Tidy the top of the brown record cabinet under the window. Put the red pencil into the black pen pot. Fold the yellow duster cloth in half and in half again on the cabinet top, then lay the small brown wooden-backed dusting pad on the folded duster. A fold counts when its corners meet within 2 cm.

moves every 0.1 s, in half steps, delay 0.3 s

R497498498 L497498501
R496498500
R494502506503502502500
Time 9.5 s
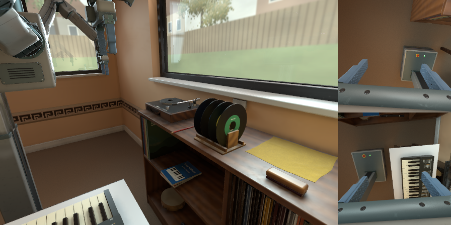C518 R459500390500600500554500416110e445478307 L386530574500600500553500415110e323411566

R491506516508506507500
R485512531514510512500e507510504
R479516546520514518500e505512503
R470518561527520525500e507510504
R462518575532528532500e509516505
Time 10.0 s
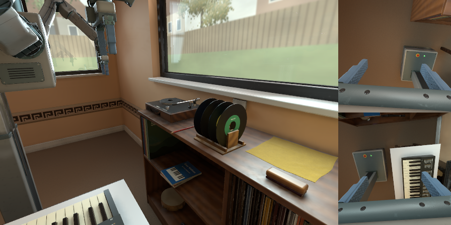C518 R458501391499600501553501415110e445478307 L386530574500600500553500415110e323411566

R455514587536534541500e510520506
R451508599539542549500e509526505
R451500608540548559500e509528505
R452490613541556569500e510530506
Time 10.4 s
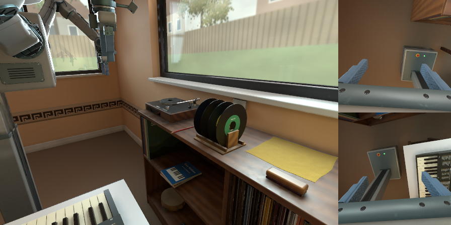C518 R455504400488598515543519412110e446480308 L386530574500600500553500415110e323411566

R456478618540564580500e508534507
R468466618538570591500e508536507
R484454615534576602500e506538506
R505448609529580611500e503542506 L497498498
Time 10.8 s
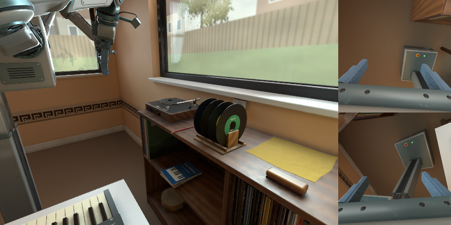C518 R447505416466585540510546412110e447483309 L386530574500600500553500415110e323410566

R531446600524582619500e502546501
R557452590521584626500e497546501
R584464575519584633500
R607482558515584637500
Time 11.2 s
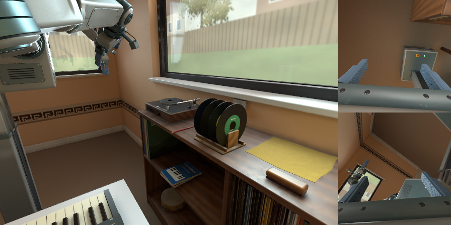C518 R443500433453557568458553426110e448489310 L386530574500600500553500415110e322411566

R625506539514584639500
R637530518512582638500
R639558498511580635500
R636584478510580629500
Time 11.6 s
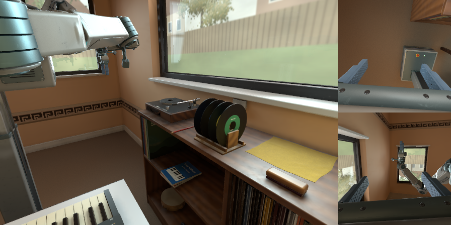C518 R455493448469513594405500468110e447496310 L386530574500600500553500415110e323410566

R627604462509578622500
R614620449507576614500
R594628438507572605500
R576632430506568595500
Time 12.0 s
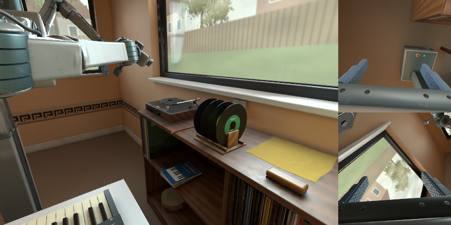C518 R477500450510498599426433506110e444503309 L386530574500600500553500415110e323410566

R556626428504562583500e476518493
R540616429502556570500
R526602434502548558500
R515586442500540548500
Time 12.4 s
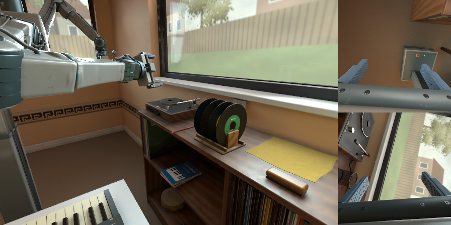C518 R494520442546512588485404521110e441507307 L386530574500600500553500415110e322411566

R506566453500532537500
R501546466500522525500
R498524478499514513500
R497510489499506506500
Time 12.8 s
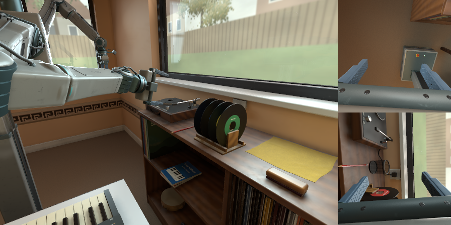C518 R500538431562531572526405518110e438509306 L386530574500600500553500415110e323411566

hold
hold
hold
hold
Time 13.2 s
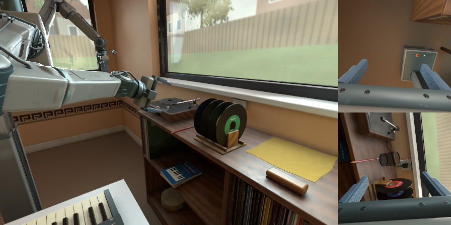C518 R500545427565538566538409515110e437509306 L386530574500600500553500415110e323411566

hold
R505500503503508506460
R512506507508516514460
R522516515517528528460
R527524522522534535500
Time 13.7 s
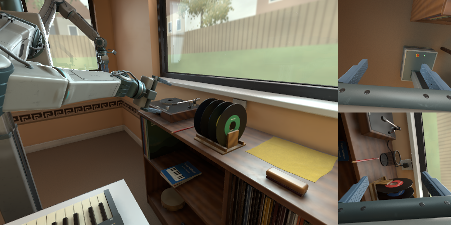C518 R500545427565538565538409516110e437509306 L386530574500600500553500415110e323411566

R534532533526542544500
R542540544529548551460
R548548553531554559460
R553554564531556563470
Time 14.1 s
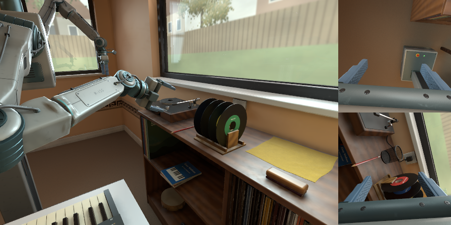C518 R504547429569543559552415501085e430534313 L386530574500600500553500415110e323411566

R556560571529560567500
R560564577524560567500
R559564579521562569500
R555562577515562571500
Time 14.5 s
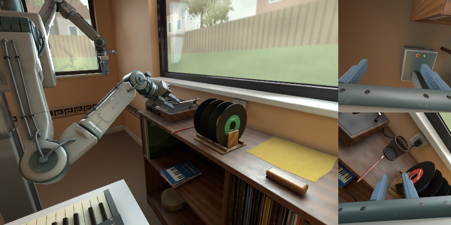C518 R513556437568556546572438469030e427566344 L386530574500600500553500415110e323411566

R548558573511562570500
R542552565507560568500
R534542554506554563500
R524530539505544549500
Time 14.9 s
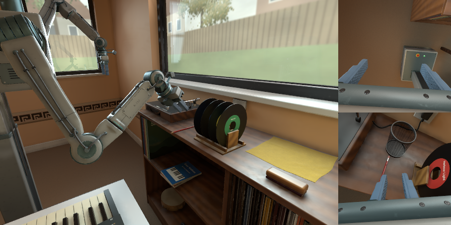C518 R523566450556576532574472438030e433576382 L386530574500600500553500415110e323411566

R516518525502530533500
hold
R501502503501506507500
hold
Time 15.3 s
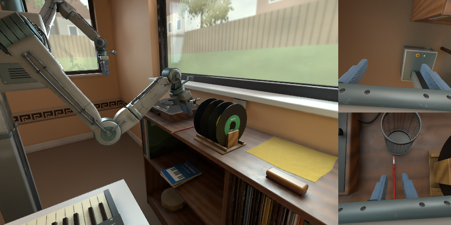C518 R528574459535591521557497418030e443570404 L386530575500600500553500415110e322411566

R499498497
hold
hold
hold
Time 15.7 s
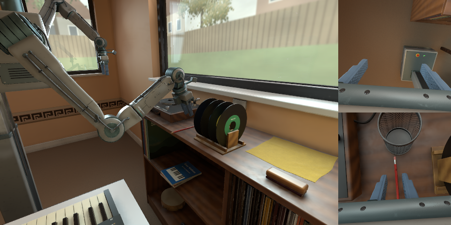C518 R529575460532593520554500416030e445568407 L386530574500600500553500415110e322411566

hold
R497496496
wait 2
R499496497
hold
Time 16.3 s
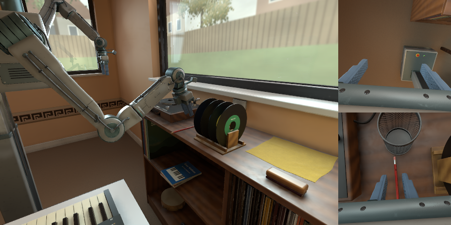C518 R529574460532593520554500416030e445568407 L386530574500600500553500415110e322411566

hold
R508510502499500502500
R520528509
R535552520498502503500
R544570525497502505500
R535572520
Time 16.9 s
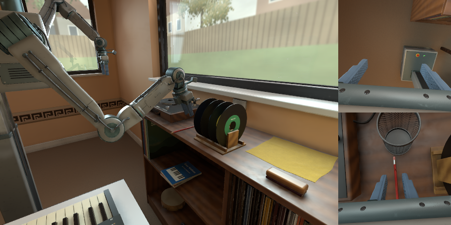C518 R530575460531593520554500416030e445568407 L386530574500600500553500415110e322411566

R522562510
R507540504
hold
hold
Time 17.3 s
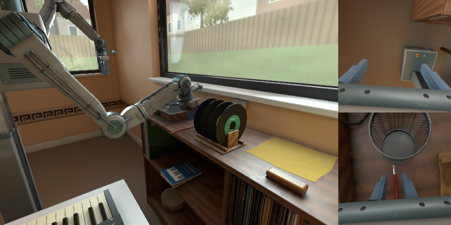C518 R536586463529594518553500415030e447566410 L386530575500600500553500415110e322411566

hold
hold
R499498497
R499500497
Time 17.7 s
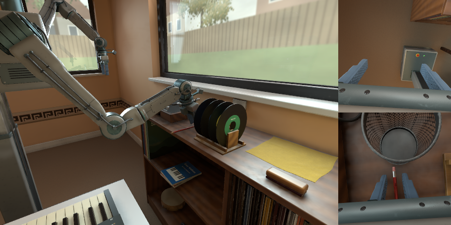C518 R536590464529594518553500415030e446567411 L386530574500600500553500415110e322411566

R499504497
R499508497
R498512499
R498512499
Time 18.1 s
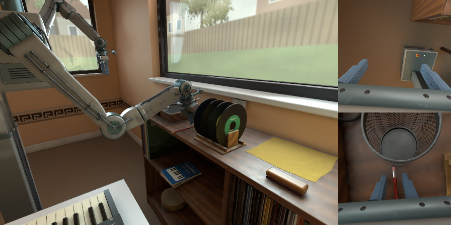C518 R536590464529594518553500415030e446567411 L386530574500600500553500415110e322411566

R498514499
R499512497
R499512497
R499498497
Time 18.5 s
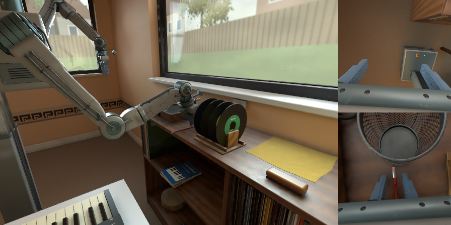C518 R536592464529594518553500415030e446567411 L386530574500600500553500415110e322411566

hold
hold
hold
hold
